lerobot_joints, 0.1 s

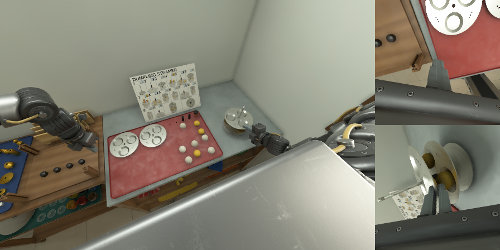R joints 38 76 -120 106 58 -23 -20, 406 -510 99, 88 -1 -48, -48 1 -88, 7. L joints 96 33 -117 99 -66 1 -55, 521 267 187, 0 0 -100, -50 -87 0, 0. Torso joints 860. Base. Head -22 54. Camera 118 -27 746, 54 -22 -81, -37 -93 0
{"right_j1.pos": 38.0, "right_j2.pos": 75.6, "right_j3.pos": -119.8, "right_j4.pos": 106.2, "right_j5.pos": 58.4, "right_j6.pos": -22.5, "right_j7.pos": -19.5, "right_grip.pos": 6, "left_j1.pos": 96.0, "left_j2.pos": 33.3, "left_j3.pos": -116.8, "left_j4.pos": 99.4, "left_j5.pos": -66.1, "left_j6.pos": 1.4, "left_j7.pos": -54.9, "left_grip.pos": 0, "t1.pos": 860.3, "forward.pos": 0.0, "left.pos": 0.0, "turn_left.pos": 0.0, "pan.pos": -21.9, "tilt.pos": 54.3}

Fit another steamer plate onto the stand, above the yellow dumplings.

{"right_j1.pos": 38.0, "right_j2.pos": 75.5, "right_j3.pos": -119.8, "right_j4.pos": 106.2, "right_j5.pos": 58.4, "right_j6.pos": -22.7, "right_j7.pos": -19.5, "right_grip.pos": 17, "left_j1.pos": 96.0, "left_j2.pos": 33.3, "left_j3.pos": -116.8, "left_j4.pos": 99.4, "left_j5.pos": -66.1, "left_j6.pos": 1.4, "left_j7.pos": -54.9, "left_grip.pos": 0, "t1.pos": 860.3, "forward.pos": -0.2, "left.pos": 0.0, "turn_left.pos": 0.0, "pan.pos": -22.0, "tilt.pos": 54.3}
